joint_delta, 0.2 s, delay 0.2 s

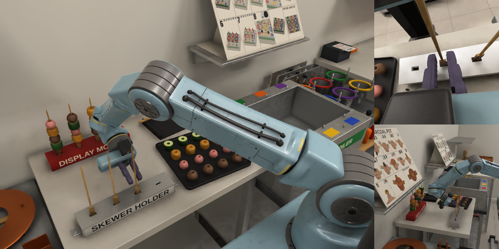R joints -36 67 -24 73 -20 141 129, 469 250 85, -89 0 -46, 0 100 0, 15. Torso joints 575. Base. Camera -94 481 669, 67 -47 -57, -57 -82 0

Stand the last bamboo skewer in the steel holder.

R454435380551668246516500 B500500500
